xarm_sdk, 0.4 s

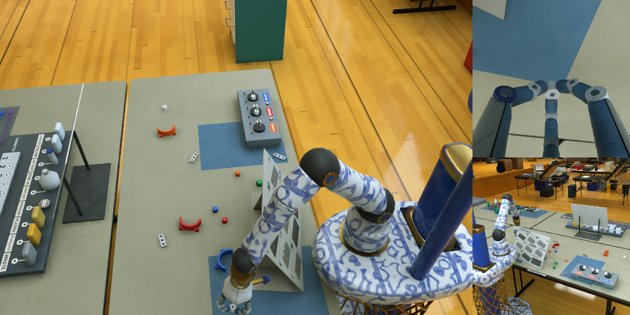R 510 152 898, 16 5 -99, 27 96 9, 15, tips 0 -15 146, 14 8 146, -14 8 146. Base. Camera 551 718 2166, -7 -68 -73, -99 12 -1
arm.set_servo_cartesian([510.2, 152.2, 898.4, 174.9, 8.1, 163.7])
arm.set_gripper_position(90)
arm.move_thumb(0.0, -14.7, 145.7)
arm.move_index(13.9, 8.0, 145.8)
arm.move_middle(-13.7, 8.0, 145.6)
base.move(0.0, 0.0, 0.0)

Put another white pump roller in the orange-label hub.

arm.set_servo_cartesian([396.9, 203.6, 919.8, 178.2, 5.0, 184.9])
arm.set_gripper_position(3)
arm.move_thumb(0.0, -7.4, 142.1)
arm.move_index(2.8, 2.5, 140.0)
arm.move_middle(-2.9, 2.2, 139.8)
